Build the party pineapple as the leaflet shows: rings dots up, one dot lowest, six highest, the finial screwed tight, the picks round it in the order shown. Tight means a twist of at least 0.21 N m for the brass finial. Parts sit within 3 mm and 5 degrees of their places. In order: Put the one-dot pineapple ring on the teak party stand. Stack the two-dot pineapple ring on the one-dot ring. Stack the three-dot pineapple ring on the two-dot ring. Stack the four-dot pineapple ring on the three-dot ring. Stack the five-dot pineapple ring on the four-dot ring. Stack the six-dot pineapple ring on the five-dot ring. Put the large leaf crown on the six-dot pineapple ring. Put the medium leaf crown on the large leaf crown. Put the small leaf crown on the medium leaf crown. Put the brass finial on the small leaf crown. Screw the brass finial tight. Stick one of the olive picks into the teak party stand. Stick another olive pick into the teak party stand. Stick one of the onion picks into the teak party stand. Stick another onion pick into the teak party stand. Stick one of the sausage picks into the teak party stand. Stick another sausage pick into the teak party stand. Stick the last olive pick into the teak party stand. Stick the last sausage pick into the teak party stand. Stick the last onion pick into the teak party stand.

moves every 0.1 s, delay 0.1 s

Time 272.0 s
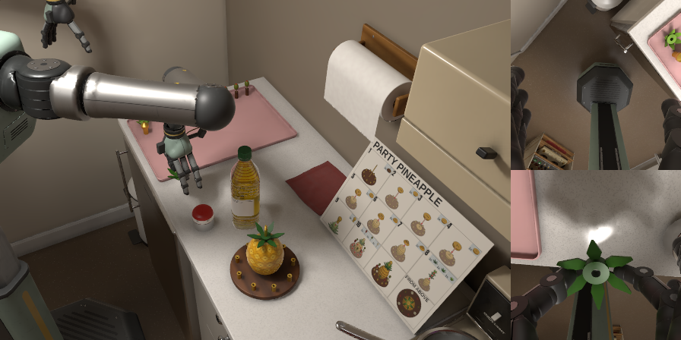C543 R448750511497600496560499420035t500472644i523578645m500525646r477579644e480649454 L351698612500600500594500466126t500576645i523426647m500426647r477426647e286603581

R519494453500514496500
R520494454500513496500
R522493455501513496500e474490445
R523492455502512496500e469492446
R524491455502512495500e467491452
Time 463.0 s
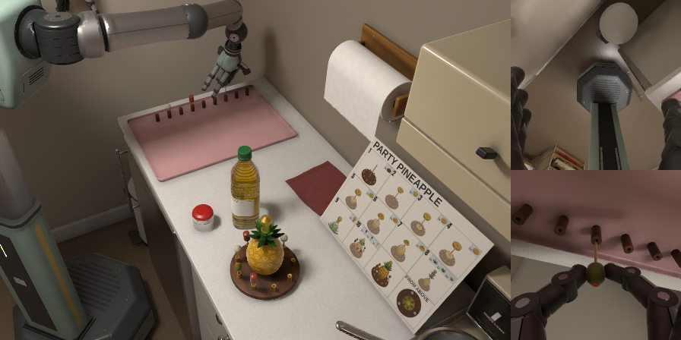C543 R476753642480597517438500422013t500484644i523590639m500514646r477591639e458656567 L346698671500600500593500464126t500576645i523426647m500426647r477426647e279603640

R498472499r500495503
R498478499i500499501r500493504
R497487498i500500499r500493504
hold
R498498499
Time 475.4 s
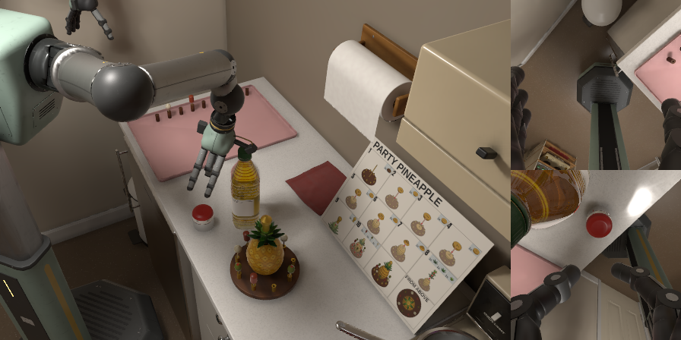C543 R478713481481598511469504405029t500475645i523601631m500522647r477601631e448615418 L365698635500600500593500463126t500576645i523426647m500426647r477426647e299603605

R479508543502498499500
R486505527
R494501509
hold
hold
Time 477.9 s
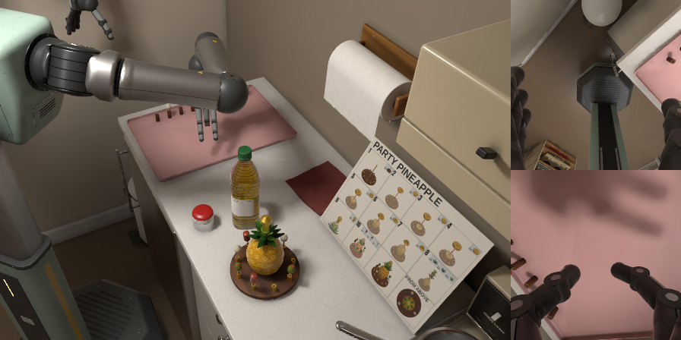C543 R463749583499597523515523404029t500475645i523601631m500522647r477601631e487667495 L365698635500600500593500463126t500576645i523426647m500426647r477426647e298603604

R488504551497492499500e484499561
R483496550494492500500e479486568
R478489548492492502500e473474572
R475483546490493503500e464468573
R474482542489494504500e454469572
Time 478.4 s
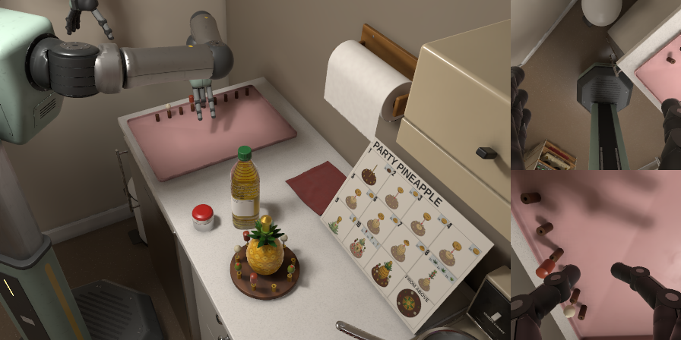C543 R454749610494599512529513405029t500475645i523601631m500522647r477601631e477664528 L365698635500600500593500463126t500576645i523426647m500426647r477426647e298603604

R475487536489494504500e445473566
R480494529491495503500e441482556
R488504518495497501500e454493537
R495512506e475503518
R500510499500500500500e488504508
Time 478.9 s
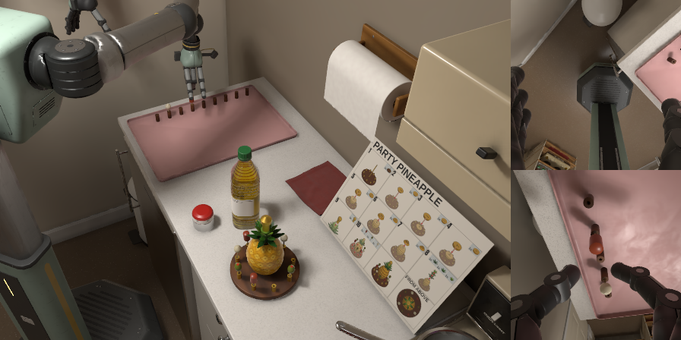C543 R444747626489599495537500407029t500475645i523601631m500522647r477601631e452652558 L364698635500600500593500463126t500576645i523426647m500426647r477426647e298603604

hold
hold
R499499498
hold
hold
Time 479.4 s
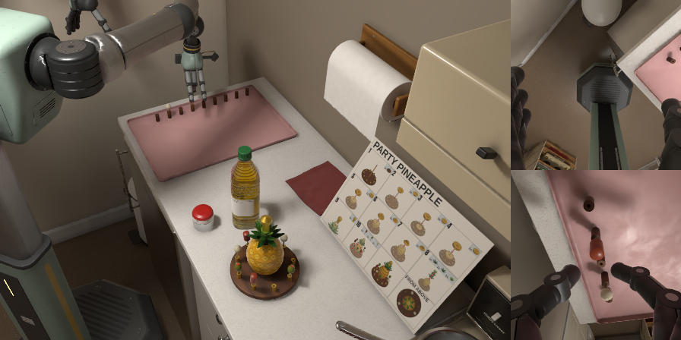C543 R445749626489599495537500407029t500475645i523601631m500522647r477601631e450652559 L364698635500600500593500463126t500576645i523426647m500426647r477426647e298603604

R499500497
hold
hold
R500499497
hold
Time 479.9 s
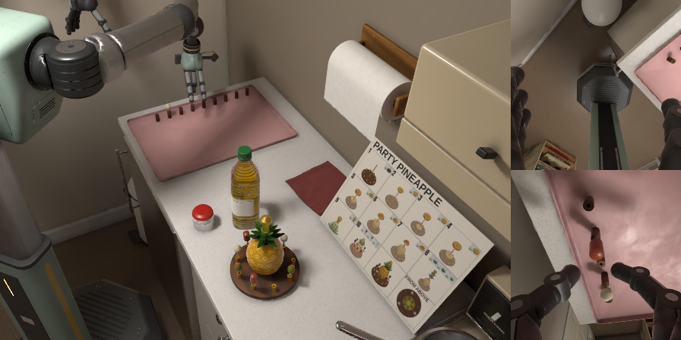C543 R445749626489599495537500407029t500475645i523601631m500522647r477601631e450652559 L364698635500600500593500463126t500576645i523426647m500426647r477426647e298603604

hold
R499506498
R500518498
R500524498
R499523499
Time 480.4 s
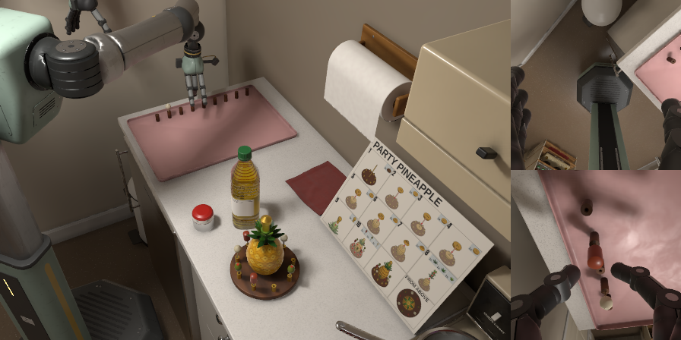C543 R445753626489599495537500407029t500475645i523601631m500522647r477601631e449655559 L364698635500600500593500463126t500576645i523426647m500426647r477426647e298603604

R499515499
R499506498
R499500497
hold
hold
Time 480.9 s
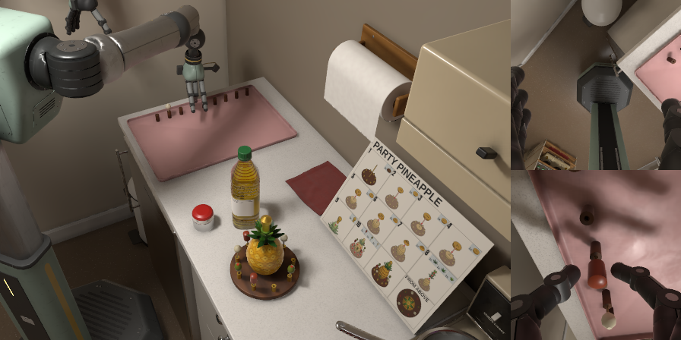C543 R445760626489599495537500407029t500475645i523601631m500522647r477601631e447659560 L364698635500600500593500463126t500576645i523426647m500426647r477426647e298603604

hold
Rt500503500i500502498m500498500r500502498
Rt500506500m500495500
hold
Rt500506500m500495500
Rt500506500m500495500
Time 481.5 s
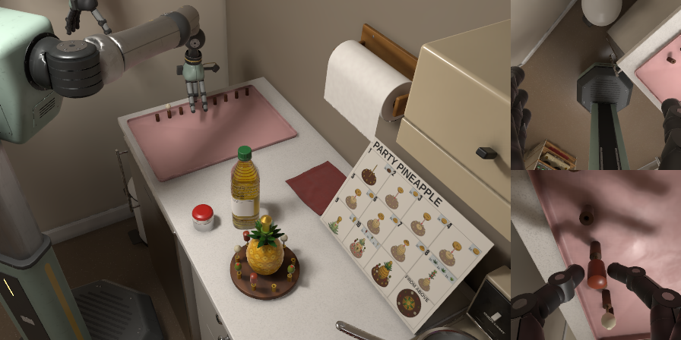C543 R445760626489599495537500407020t500480645i523600631m500518647r477600632e447659560 L364698635500600500593500463126t500576645i523426647m500426647r477426647e298603604

Rt500506500m500495500
Rt500503500m500499500
Rt500505498i500502498m500492497r500502498
Rt500509496i500499501m500485494r500499501
Rt500513494i500495504m500480491r500495504
R499496497i500493505r500493505
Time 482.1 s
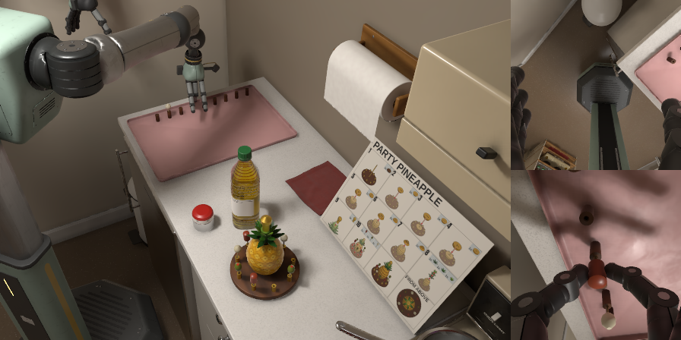C543 R445760626489599495537500407012t500485645i523599633m500515647r477599633e447659560 L364698635500600500593500463126t500576645i523426647m500426647r477426647e298603604

R499486497i500493505m500480491r500493505
R500474497t500512495i500493505r500493505
R502466494i500493504r500493504e511477496
R506466488500501500500i500493504r500494504e517472491
R516479473500503500500e530478479
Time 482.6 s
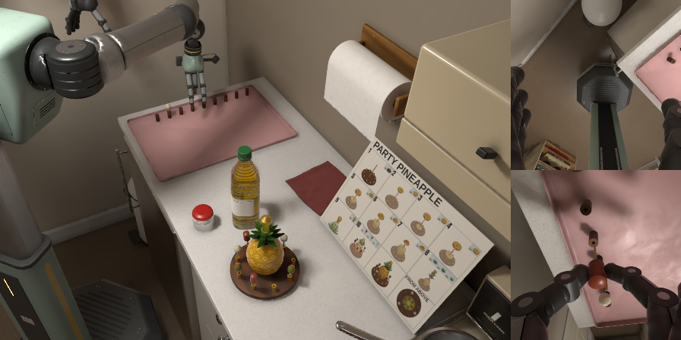C543 R446749625489599496537500407012t500485645i523587641m500515646r477587641e451652558 L364698635500600500593500463126t500576645i523426647m500426647r477426647e298603604

R526493459500504500500i500494503r500495503
R532501453501504500500r500497501
R532502453501504500500i500495502
R531503454500503500500i500496502r500498501
R531503455500502500500r500496502
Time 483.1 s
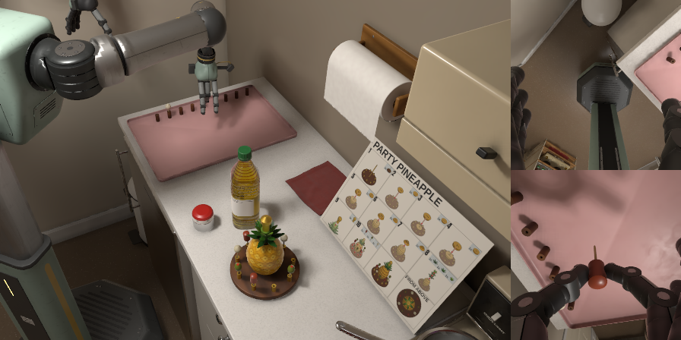C543 R461747603489599498530501405012t500485645i523580644m500515646r477583643e472646539 L365698634500600500593500463126t500576645i523426647m500426647r477426647e298603604

R530502456500502500500
R530502455499502500500
R530503454
R530503456500501500500
R530503456500502500500
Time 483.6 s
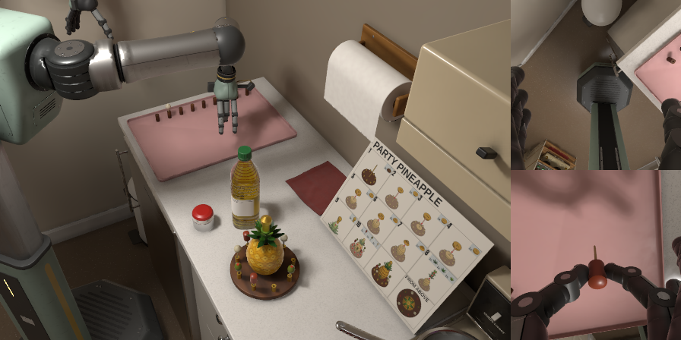C543 R478749579489599498527501404012t500485645i523578645m500515646r477579645e485646515 L365698635500600500593500463126t500576645i523426647m500426647r477426647e298603604

R530503455e509497465
R529503456499501500500e506499468
R529503455e504502467
R528502454499501500500
R528501453
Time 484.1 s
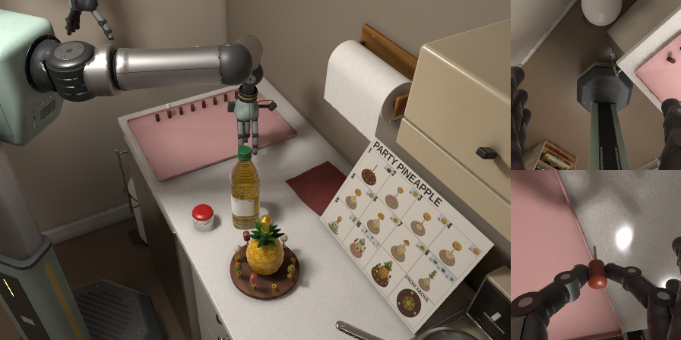C543 R496751555489599497525500403012t500485645i523578645m500515646r477579645e490646494 L365698635500600500593500463126t500576645i523426647m500426647r477426647e298603604

R526501453500501500500
R526501452500502500500
R524501452
R522500452500501500500
R521499450500502499500
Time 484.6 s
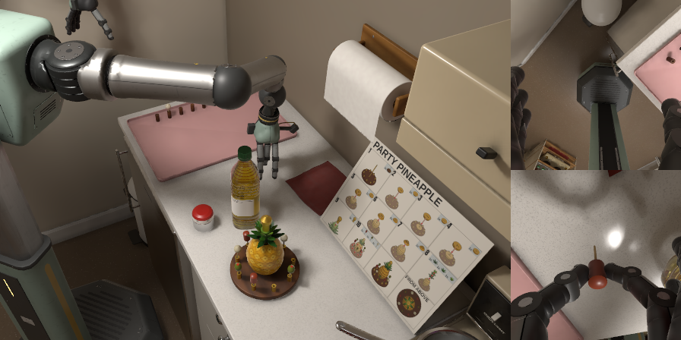C543 R510752529488599498523500403012t500485645i523578645m500515646r477579645e489648473 L365698634500600500593500463126t500576645i523426647m500426647r477426647e298603604

R520498449499502499500
R518498448499502500500
R516498449500502500500
R516497447500502500500
R514496448500502500500
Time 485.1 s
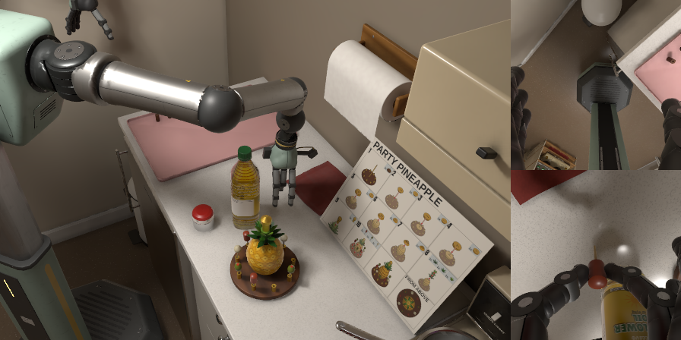C543 R522751502489599498519500402012t500485645i523578645m500515646r477579645e484650455 L365698635500600500593500463126t500576645i523426647m500426647r477426647e298603604

R512496447500503500500e491497479
R512495447499503499500e491491482
R512494447499503499500e493487486
R511493447500504500500e495484489
R509492447500505500500e494484492
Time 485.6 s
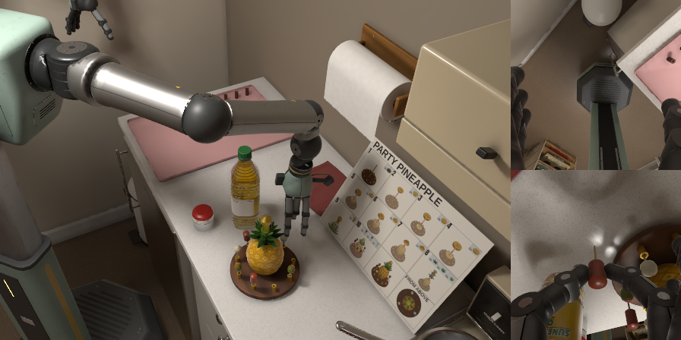C543 R529749473488599498514500401012t500485645i523578645m500515646r477579645e479647443 L365698634500600500593500463126t500576645i523426647m500426647r477426647e298603605

R506490446500507500500e493486489
R500488451500511500500e491488486
R496489456500513500500e491489488
R495500471500509500500e496493495
R496511487
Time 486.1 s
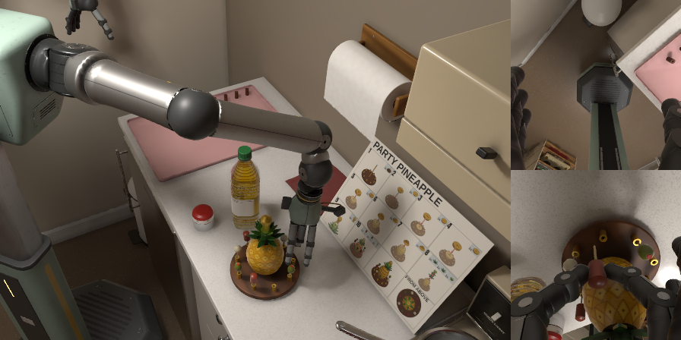C543 R531745447488599500497500400012t500485645i523578645m500515646r477579645e474639436 L365698634500600500593500463126t500576645i523426647m500426647r477426647e298603605

R498510497500501500500
hold
hold
hold
hold
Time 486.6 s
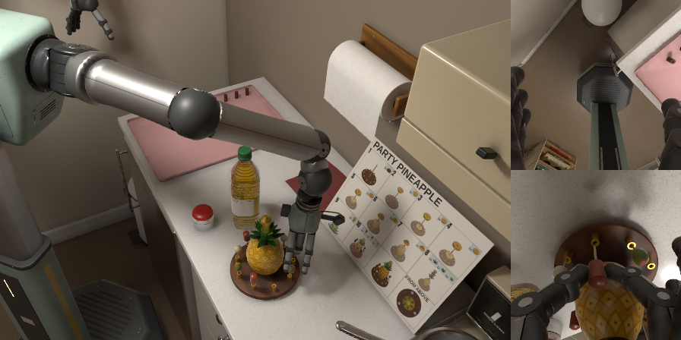C543 R531748446488599501495500400012t500485645i523578645m500515646r477579645e474639436 L365698635500600500593500463126t500576645i523426647m500426647r477426647e299603604

hold
R498499501
R498499501
hold
hold
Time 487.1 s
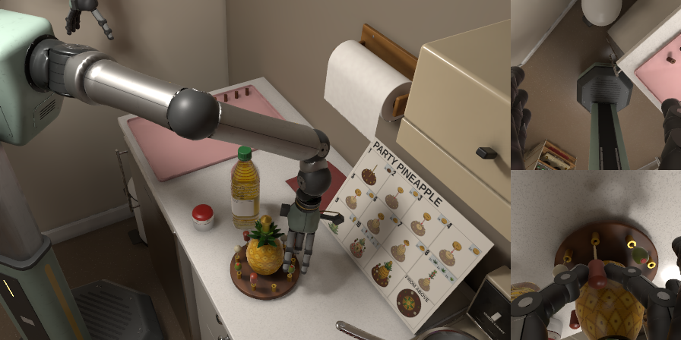C543 R530748446488599501495500400012t500485645i523578645m500515646r477579645e474639436 L365698635500600500593500463126t500576645i523426647m500426647r477426647e299603604

hold
R498499500499500500500
R499500500499500501500
R500501501498500502500
R500502500498500503500
R500502500498500503500
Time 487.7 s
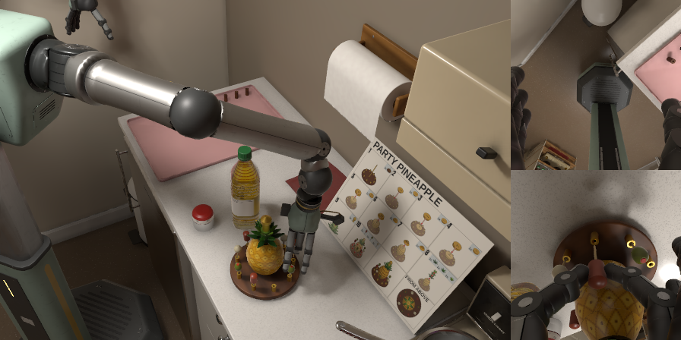C543 R530748446486599499495498400012t500485645i523578645m500515646r477579645e475640438 L364698634500600500593500463126t500576645i523426647m500426647r477426647e298603604

R499501499498500502500
R499501500
R498501499
R498502499
R498503500
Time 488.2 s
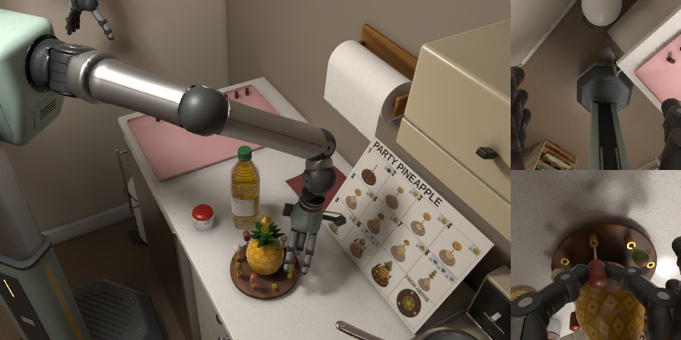C543 R531750446483598496495495400012t500485645i523578645m500515646r477579645e478641442 L365698635500600500593500463126t500576645i523426647m500426647r477426647e298603604

R499503500
R499504500
R498506500
R498508500
R498508499
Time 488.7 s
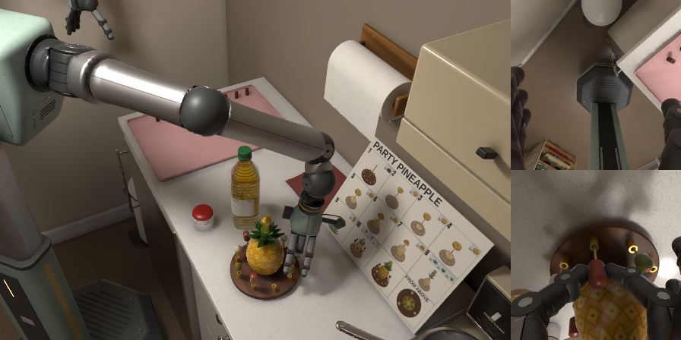C543 R531753446483598496495495400012t500485645i523578645m500515646r477579645e478642443 L365698635500600500593500463126t500576645i523426647m500426647r477426647e298603604

R499507499
R499504499
hold
hold
Rt500509497m500484494r500499500
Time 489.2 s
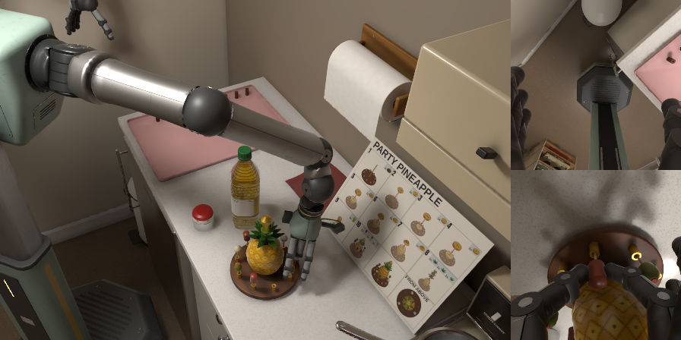C543 R531756446483598496495495400012t500485645i523578645m500515646r477579645e479643444 L365698635500600500593500463126t500576645i523426647m500426647r477426647e298603604

Rt500503499m500494498
Rt500499500m500501500r500501500
Rr500501500
Rt500499500
Rm500500499
Rt500497500m500502500
Rt500492500i500508496m500507500r500508496
Rt500490499i500514492m500508500r500513492
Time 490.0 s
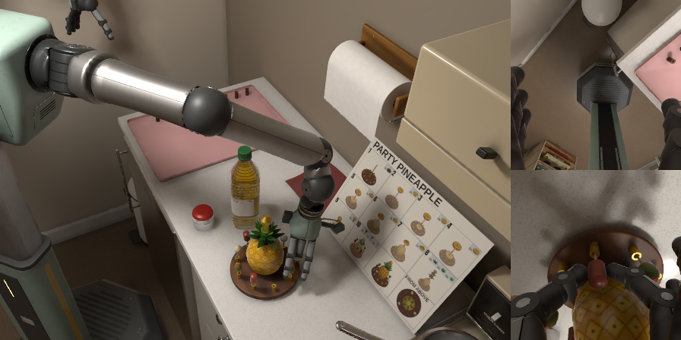C543 R531756446483598496495495400018t500482645i523578645m500518646r477579645e479643444 L365698635500600500593500463126t500576645i523426647m500426647r477426647e298603604

Rt500493500i500514492m500505500r500517489
Ri500513491r500515489
Rt500499500i500512491r500511492
R498497500i500509493r500506495
R498487499i500506495r500503497
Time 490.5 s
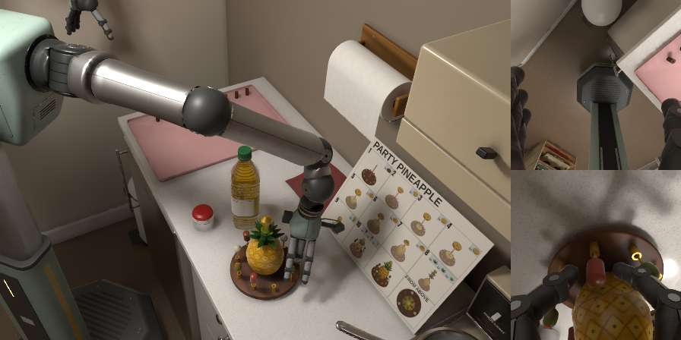C543 R531756446483598496495495400032t500475645i523598633m500524646r477601631e479643444 L365698635500600500593500463126t500576645i523426647m500426647r477426647e298603604

R499476501r500501499
R500473512r500504496
R502477525500499499500r500504496
R504491538500499497500
R505504547500498497500r500503498
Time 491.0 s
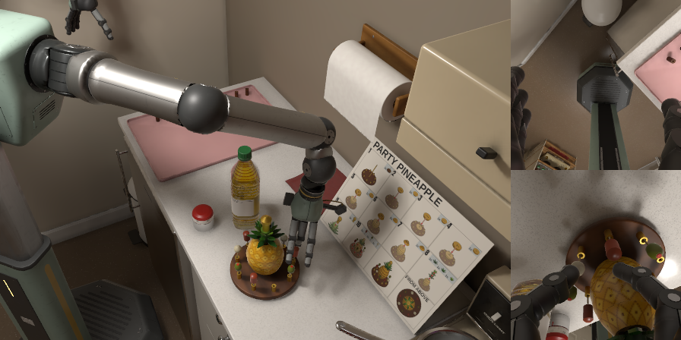C543 R532746454485599496496496400032t500475645i523602629m500524646r477600632e478640442 L364698634500600500593500463126t500576645i523426647m500426647r477426647e298603604

R505509551500498497500r500502498
R503510552500498497500r500503497
R498509551501497497500
R493507549501496497500
R487506549501496497500
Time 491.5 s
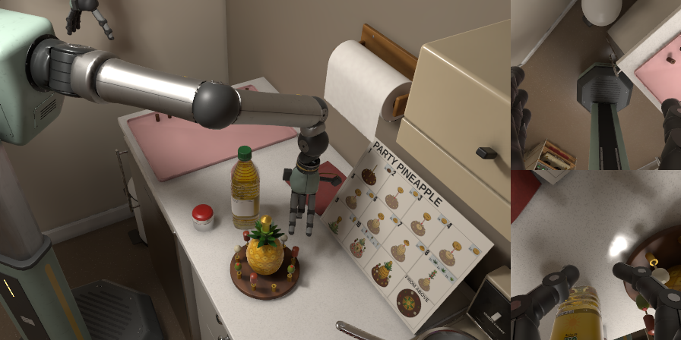C543 R533751482490599496500496400032t500475645i523602629m500524646r477602629e482644451 L365698635500600500593500463126t500576645i523426647m500426647r477426647e298603604

R482506549502495497500
R478505548502494498500
R475504547502494498500
R472503545502494498500
R470502543502493498500
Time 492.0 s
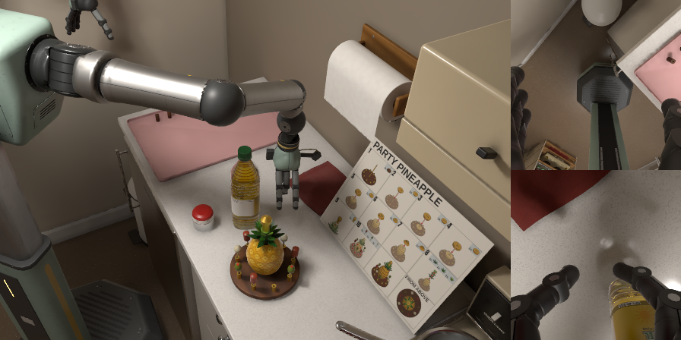C543 R525754506494600498509498400032t500475645i523602629m500524646r477603629e485647458 L365698635500600500593500463126t500576645i523426647m500426647r477426647e298603604

R467502542503493498500
R465502541503493498500
R465502539504493498500
R464502538505493498500
R463502536505493497500
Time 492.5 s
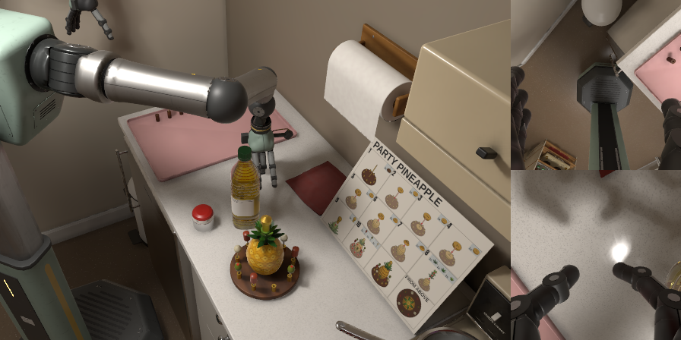C543 R505756531499600503523504403032t500475645i523602629m500524646r477603629e487650464 L365698635500600500593500463126t500576645i523426647m500426647r477426647e298603604

R462502535505493497500
R460502535507493497500e503505516
R458502534508492496500e503503516
R458501533508493496500e502507517
R457501531508493496500e502509518
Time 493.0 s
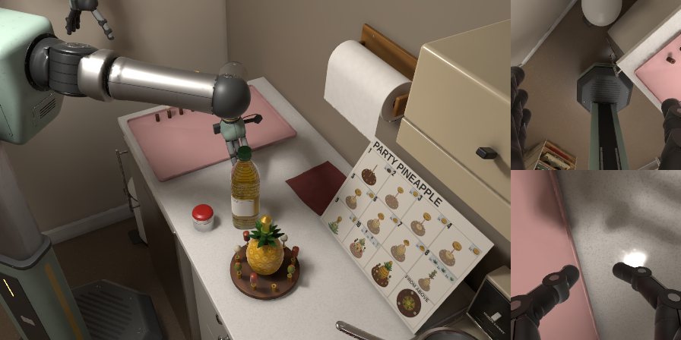C543 R485758551504599515537513408032t500475645i523602629m500524646r477603629e488653472 L365698635500600500593500463126t500576645i523426647m500426647r477426647e298603604

R457501530508493497500e501511520
R458499532507494498500
R459497533504494499500
R460495535502495500500
R462493536499496502500
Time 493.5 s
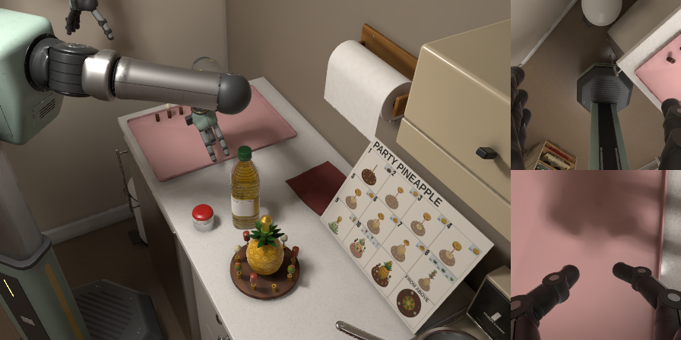C543 R462758569505596527548521415032t500475645i523602629m500524646r477603629e489660485 L365698634500600500593500463126t500576645i523426647m500426647r477426647e298603604

R462492538497496503500e492508555
R464489539494496504500e489502560
R467487539491497505500e484499562
R468485541489498507500e478496565
R468484542487499508500e472487567
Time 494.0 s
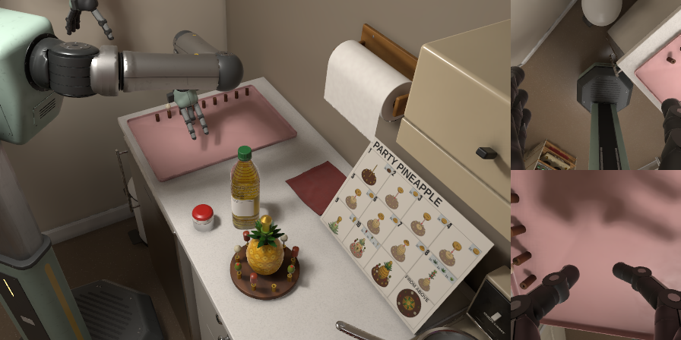C543 R443753590496599516552516416032t500475645i523602629m500524646r477603629e484663513 L365698635500600500593500463126t500576645i523426647m500426647r477426647e299603604

R469484540486499508500e466476567
R470484540486498508500e458471565
R472489540487499508500e449473565
R475496535488499507500e443480557
R484506522493499504500e456492536
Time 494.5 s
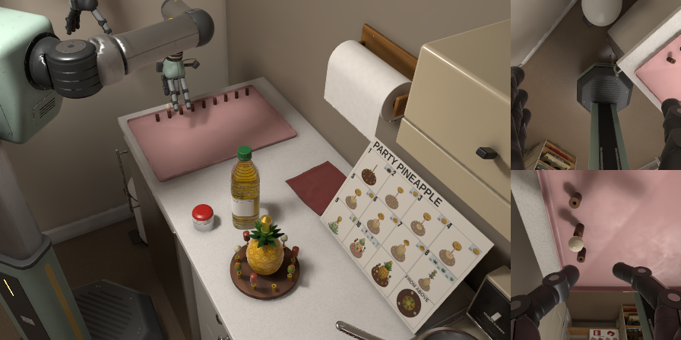C543 R427747611481598491552502415032t500475645i523602629m500524646r477603629e464651548 L364698635500600500593500463126t500576645i523426647m500426647r477426647e298603604

R493513509
R500510500500500501500
hold
hold
hold
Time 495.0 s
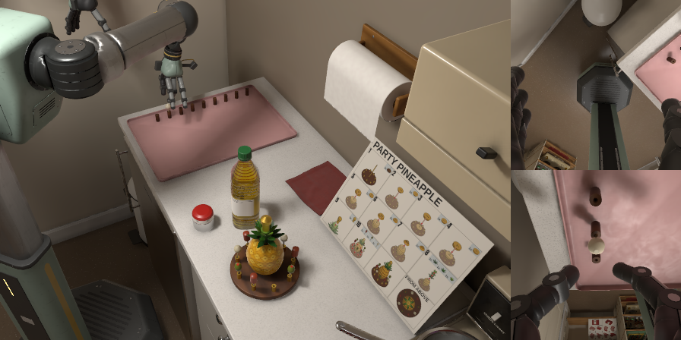C543 R425751615478596486553500415032t500475645i523602629m500524646r477603629e452650558 L364698635500600500593500463126t500576645i523426647m500426647r477426647e298603604

hold
hold
hold
R500500498
hold
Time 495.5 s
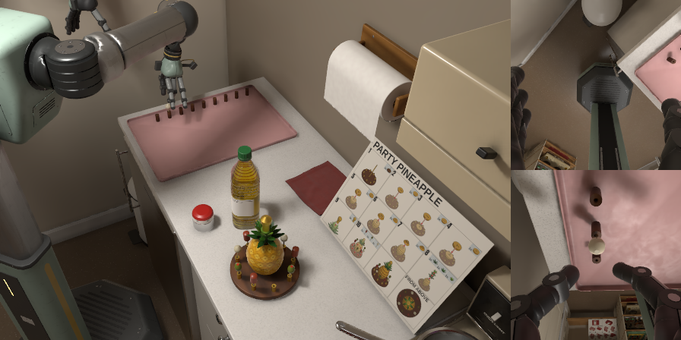C543 R424751616478597486553500415032t500475645i523602629m500524646r477603629e453650557 L364698635500600500593500463126t500576645i523426647m500426647r477426647e298603604

hold
hold
R500511498
R501521498
R500524498
